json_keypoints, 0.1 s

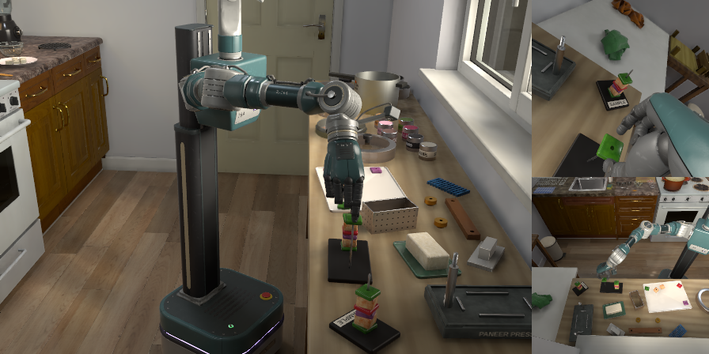R 719 -473 1006, 9 5 -99, 49 -87 0, 21, tips 15 22 124, 15 72 126, 7 43 73, -10 40 63, -21 38 58. Base. Camera 1142 -1424 1500, -51 77 -38, 83 56 1
{"arm": {"points": [708.0, -479.7, 1125.5, 709.0, -455.4, 1006.3, 728.9, -491.0, 1006.2], "thumb": [15.0, 21.7, 124.4], "index": [14.7, 71.9, 125.7], "middle": [6.7, 43.1, 72.7], "ring": [-9.8, 40.3, 62.7], "little": [-21.2, 38.3, 57.7]}, "base": [0.0, 0.0, 0.000]}

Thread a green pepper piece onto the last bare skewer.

{"arm": {"points": [707.2, -479.2, 1126.5, 708.3, -455.0, 1007.2, 728.1, -490.4, 1007.1], "thumb": [15.1, 21.3, 124.4], "index": [14.6, 71.2, 125.7], "middle": [5.7, 43.3, 73.9], "ring": [-9.8, 40.3, 65.0], "little": [-21.2, 38.4, 58.9]}, "base": [0.0, -0.1, 0.000]}
